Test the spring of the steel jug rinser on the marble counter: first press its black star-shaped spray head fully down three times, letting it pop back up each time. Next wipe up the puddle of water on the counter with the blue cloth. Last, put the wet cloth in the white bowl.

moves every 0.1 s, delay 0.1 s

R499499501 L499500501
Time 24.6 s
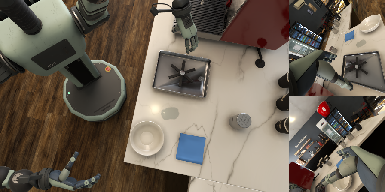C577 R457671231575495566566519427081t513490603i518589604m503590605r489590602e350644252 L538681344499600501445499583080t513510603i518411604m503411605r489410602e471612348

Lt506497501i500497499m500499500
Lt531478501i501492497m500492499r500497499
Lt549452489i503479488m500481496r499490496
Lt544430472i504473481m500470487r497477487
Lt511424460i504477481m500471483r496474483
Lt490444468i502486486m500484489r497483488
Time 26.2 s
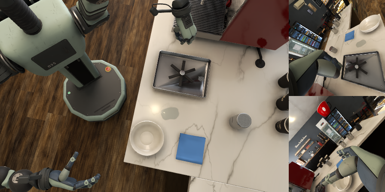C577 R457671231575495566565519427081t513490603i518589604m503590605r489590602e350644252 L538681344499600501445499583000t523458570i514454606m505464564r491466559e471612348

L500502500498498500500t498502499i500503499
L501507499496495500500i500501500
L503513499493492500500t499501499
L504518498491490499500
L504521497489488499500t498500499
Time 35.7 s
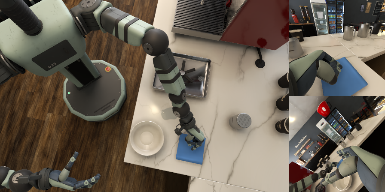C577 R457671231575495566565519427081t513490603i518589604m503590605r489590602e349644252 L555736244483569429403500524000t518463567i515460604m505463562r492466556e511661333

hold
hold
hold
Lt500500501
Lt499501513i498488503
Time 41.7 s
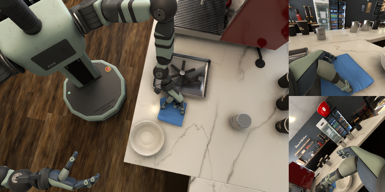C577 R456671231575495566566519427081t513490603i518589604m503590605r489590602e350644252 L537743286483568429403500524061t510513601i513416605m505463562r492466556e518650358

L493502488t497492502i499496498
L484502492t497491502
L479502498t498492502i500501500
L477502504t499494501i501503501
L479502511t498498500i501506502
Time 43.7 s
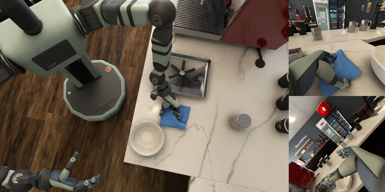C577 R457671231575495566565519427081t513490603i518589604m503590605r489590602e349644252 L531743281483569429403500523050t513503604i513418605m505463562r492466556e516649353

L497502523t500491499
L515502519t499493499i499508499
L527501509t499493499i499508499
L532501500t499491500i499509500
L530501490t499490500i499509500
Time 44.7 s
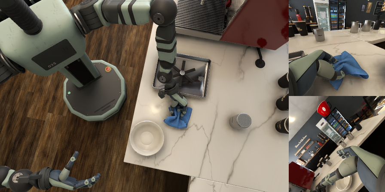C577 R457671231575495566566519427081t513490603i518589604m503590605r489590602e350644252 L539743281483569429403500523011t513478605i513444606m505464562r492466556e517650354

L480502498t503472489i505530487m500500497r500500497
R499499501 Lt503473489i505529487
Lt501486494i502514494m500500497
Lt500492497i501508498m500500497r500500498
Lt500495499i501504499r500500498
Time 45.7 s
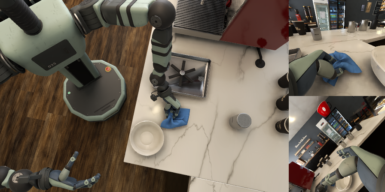C577 R457671231575495566566519427081t513490603i518589604m503590605r489590602e349644252 L532743279483569429403500524000t513470603i514454604m505463556r492466550e516649352

Lt500498500i500501500m500500502r500500502
Lt501485495i502513495
Lt503471486i505526485r500500501
Lt506462476i508534474m500499498r500499498
L499499500t506462475i508534473m500500497
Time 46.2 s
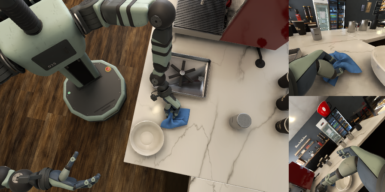C577 R457671231575495566566519427081t513490603i518589604m503590605r489590602e349644252 L532743280483569430403500524000t513470604i514455604m505463557r492466551e516649352

L498487500501501500500i508535473
L496472498502502500500m500500498r500499498
L494457497503502499500m500499498
L492449496504502498500t506462475i509536473r500499498
L486454490505503498500
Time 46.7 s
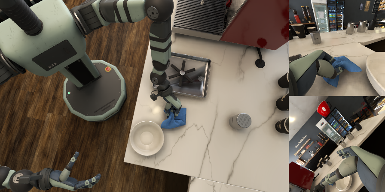C577 R457671231575495566566519427081t513490603i518589604m503590605r489590602e349644252 L531733279482571432403500526000t514468603i514455604m505463554r491464548e512640355

L479464482505503499500
L471479473505503499500
L465491467505503499500i509537472
R499500500 L461499465505503499500
L461501466504502499500
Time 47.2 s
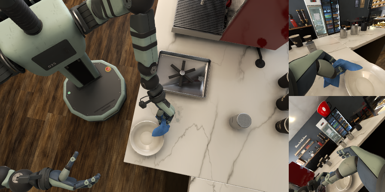C577 R457671231575495566566519427081t513490603i518589604m503590605r489590602e349644252 L519717268480577440405500531000t514468603i514454604m505462553r491463547e496626348

L467501472503502499500
L475500480502502499500
L486500490
hold
L501500501
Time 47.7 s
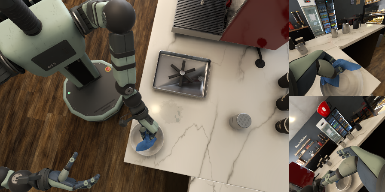C577 R456671230575495566566519427081t513490603i518589604m503590605r489590602e349644252 L504718254480581445406500534000t514468603i514454604m505462553r491463547e485626334

hold
hold
hold
hold
hold
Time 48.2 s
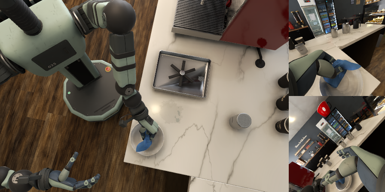C577 R456671231575495566566519427081t513490603i518589604m503590605r489590602e349644252 L504718254480581444406500534000t514468603i514454604m505462553r491463547e485626334

hold
hold
hold
hold
L509499509498498501500
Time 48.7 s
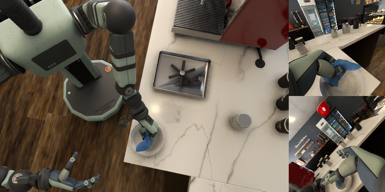C577 R456671231575495566566519427081t513490603i518589604m503590605r489590602e349644252 L504718254480581444406500534000t514468603i514454604m505462553r491463547e485626334

L520500518495497502500
L530501528491495502500
L537504533489494503500
L535514531491495503500
L529525525494496502500
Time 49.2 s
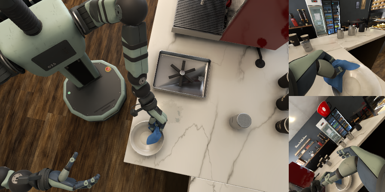C577 R456671231575495566566519427081t513490603i518589604m503590605r489590602e349644252 L516719264482573434404500527000t514468603i514454604m505462553r491463547e495628344

L520534517496498501500
L513537511498499500500
L507532507
L504523505
L501511503
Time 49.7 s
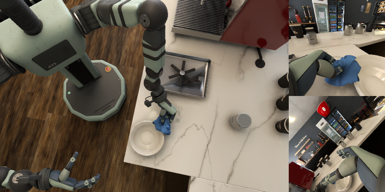C577 R457671231575495566565519427081t513490603i518589604m503590605r489590602e349644252 L526734272483569429403500523000t513468603i514454604m505462553r491463547e509641345

L500503502
hold
hold
hold
hold
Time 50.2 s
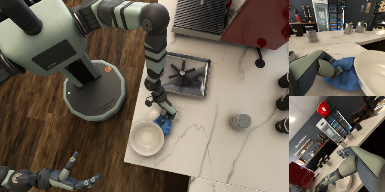C577 R456671231575495566566519427081t513490603i518589604m503590605r489590602e349644252 L527738272483568429403500523000t513468603i514454604m505462553r491463547e510644345

L499499500
L498499500
hold
L499499501
hold
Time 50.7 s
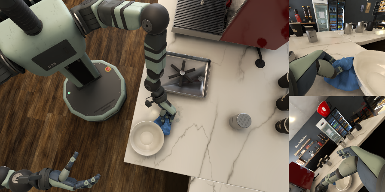C577 R457671231575495566566519427081t513490603i518589604m503590605r489590602e349644252 L526738272483569429403500524000t513468603i514454604m505462553r491463547e510644344

hold
L500503501
L502510501
L508512499
L517508497
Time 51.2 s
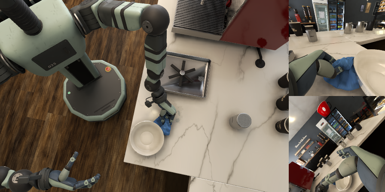C577 R456671231575495566566519427081t513490603i518589604m503590605r489590602e349644252 L527740272483568429403500524000t513468603i514454604m505462553r491463547e511645343

L522504497
L525501497
L525500497
L525501496
L525501496
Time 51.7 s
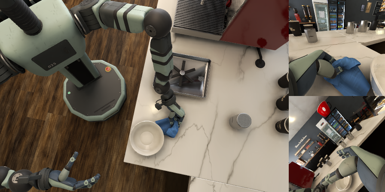C577 R456671231575495566565519427081t513490603i518589604m503590605r489590602e349644252 L538742270483568429403500524000t514468603i514454604m505462553r491463547e513650344

L525501497
L523501502
L519501511
L513502520
L509501525
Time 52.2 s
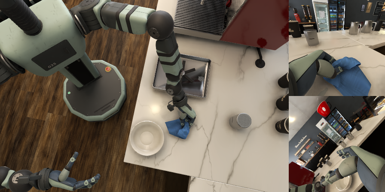C577 R456671231575495566565519427081t513490603i518589604m503590605r489590602e349644252 L550743269483568429403500524000t514468603i514454604m505462553r491463547e515653345

L502501526
L494501524
L486501518
L479501512
L475502508501500500500
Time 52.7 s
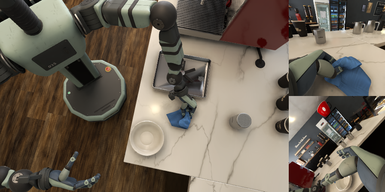C577 R457671231575495566566519427081t513490603i518589604m503590605r489590602e349644252 L550743281483568429403500523000t514468603i514454604m505462553r491463547e517651352

L474502506
L473501506
L473501506
L473502506
L474502506
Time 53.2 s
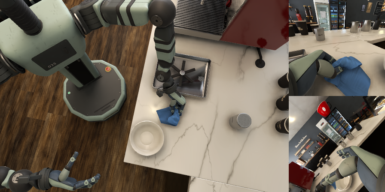C577 R457671231575495566566519427081t513490603i518589604m503590605r489590602e349644252 L537743284483568429403500523000t514467603i514454604m505462553r491463547e516648353

L479501505
hold
L496502502
hold
hold
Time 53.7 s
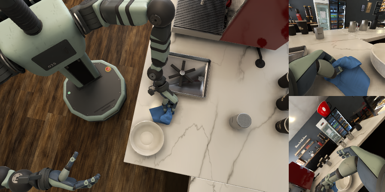C577 R456671231575495566566519427081t513490603i518589604m503590605r489590602e349644252 L530743285483568429403500523000t514467603i514454604m505462553r491463547e515647352

hold
L497485499502501500500
L495470497503502499500
L492456494503502498500
L490451491504502499500
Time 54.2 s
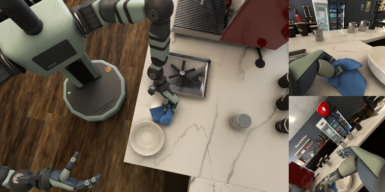C577 R457671231575495566565520427081t513490603i518589604m503590605r489590602e349644252 L529739285482570430403500524000t514468603i514454604m505462553r491463547e512641354

L485455484505503499500
L479466476505503498500
L473480468505503498500
L469491461505503499500
L467499459505503499500
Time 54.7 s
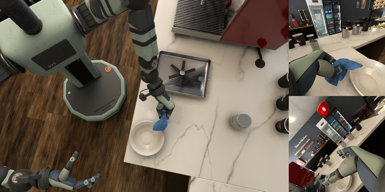C577 R456671231575495566566519427081t513490603i518589604m503590605r489590602e349644252 L520717274481576438404501530000t514468603i514454604m505462553r491463547e494624350

L467501461504502499500
L473501468503502499500
L480501477502502499500
L489500489
hold
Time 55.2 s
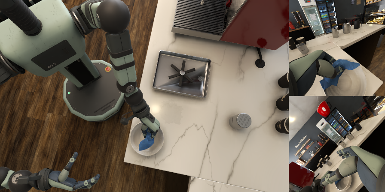C577 R456671230575495566566519427081t513490603i518589604m503590605r489590602e349644252 L505718255480581444406500534000t514468603i514454604m505462553r491463547e480625333

hold
hold
hold
L500500501
hold
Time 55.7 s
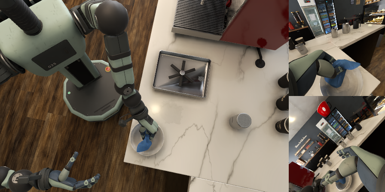C577 R456671231575495566566519427081t513490603i518589604m503590605r489590602e349644252 L504718254480581444406500534000t514468603i514454604m505462553r491463547e480625333

hold
hold
hold
hold
hold
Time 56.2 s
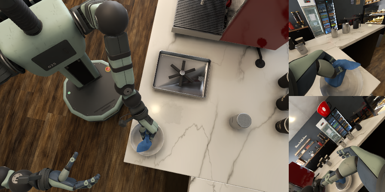C577 R456671231575495566566519427081t513490603i518589604m503590605r489590602e349644252 L504718254480581444406500534000t514468603i514454604m505462553r491463547e480625332

hold
L500507502
L500517501
L501525501
L501527501
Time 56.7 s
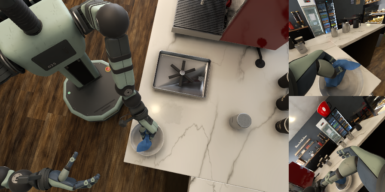C577 R456671231575495566566519427081t513490603i518589604m503590605r489590602e349644252 L504720255480581444406500534000t514468603i514454604m505462553r491463547e481627330

L500525501
L500520501
L500516502
L500513502t505463476i509537473
L500507502t503473486i506527484m500500502r500501502
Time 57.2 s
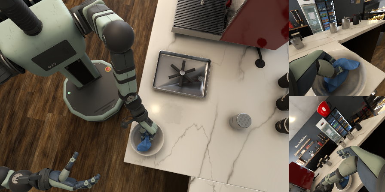C577 R456671231575495566566519427081t513490603i518589604m503590605r489590602e349644252 L504734254480581445406500534000t514468603i514454604m505462553r491463547e484635324

Lt500497498i501503497m500501503r500502505
L500500501t499515501i499484501m500501508r500501506
Lt499518501i499481501m500501505r500502506
Lt499520501i498479501r500501504
Lt500509500i500491500m500500502r500501503
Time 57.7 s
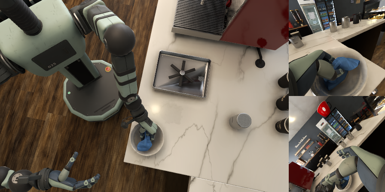C577 R456671231575495566566519427081t513490603i518589604m503590605r489590602e349644252 L504736254480581445406500534011t513477604i513444605m506463559r492465553e484636323

Lt500502500i500499500m500500503
hold
hold
hold
hold
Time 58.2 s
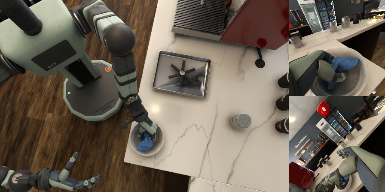C577 R456671231575495566566519427081t513490603i518589604m503590605r489590602e349644252 L504736254480581445406500534023t513486604i513436605m506463562r492466556e484636323

L501499502
hold
hold
hold
L500484503t500503500i500497500
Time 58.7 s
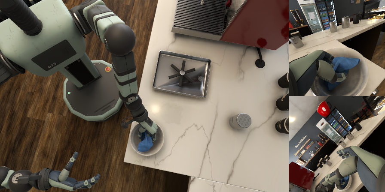C577 R456671231575495566566519427081t513490603i518589604m503590605r489590602e349644252 L505736255480581445406500534023t513485604i513436605m506463562r492466556e484636323

L501468505t500507500i500493500
L502459509t500510500i500490500
L504458514t500512500i500489500e493473527
L508460524496500502500t500512500i500489500
L512463533491500504500t500512500i500489500
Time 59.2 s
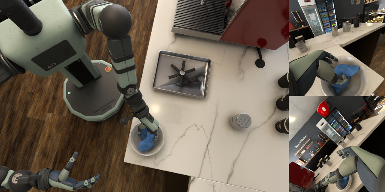C577 R456671231575495566566519427081t513490603i518589604m503590605r489590602e349644252 L506721258480581444406500534037t512494605i513426605m506463562r492466556e481625333

L515467540489500504500t500511499i500489499
L516472542489500504500t500509498i500492498
L512479534492500503500t500505499
L507486523494500502500
L503493511
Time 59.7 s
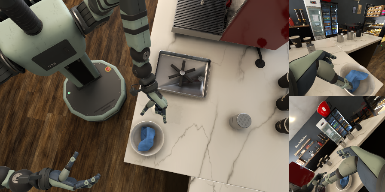C577 R457671231575495566566519427081t513490603i518589604m503590605r489590602e349644252 L512704276475569432406500534058t512510603i513414605m506463562r492466556e491618361

hold
L499499500
hold
hold
hold
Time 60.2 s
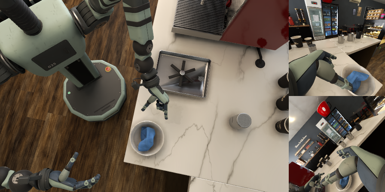C577 R456671230575495566566520427081t513490603i518589604m503590605r489590602e349644252 L513702278475567430406500534059t512511603i513414605m506463562r492466556e492618366

hold
hold
hold
hold
hold
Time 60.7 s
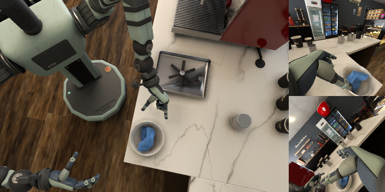C577 R456671231575495566566519427081t513490603i518589604m503590605r489590602e349644252 L513702278475567430406500534059t512511603i513414605m506463562r492466556e492618366

hold
hold
hold
hold
hold
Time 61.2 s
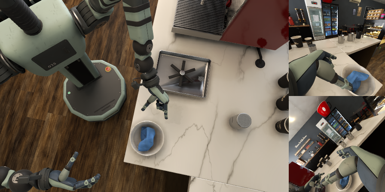C577 R456671231575495566566519427081t513490603i518589604m503590605r489590602e349644252 L513702278475567430406500534059t512511603i513414605m506463562r492466556e492618366

hold
hold
hold
hold
hold
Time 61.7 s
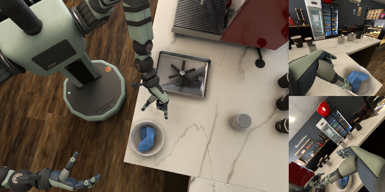C577 R456671231575495566566519427081t513490603i518589604m503590605r489590602e349644252 L513702278475567430406500534059t512511603i513414605m506463562r492466556e492618366

hold
hold
hold
hold
hold
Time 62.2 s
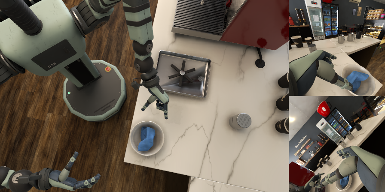C577 R456671231575495566566519427081t513490603i518589604m503590605r489590602e349644252 L513702278475567430406500534059t512511603i513414605m506463562r492466556e492618366

hold
hold
hold
hold
hold
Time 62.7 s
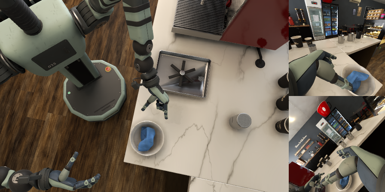C577 R456671231575495566566519427081t513490603i518589604m503590605r489590602e349644252 L513702278475567430406500534059t512511603i513414605m506463562r492466556e492618366

done
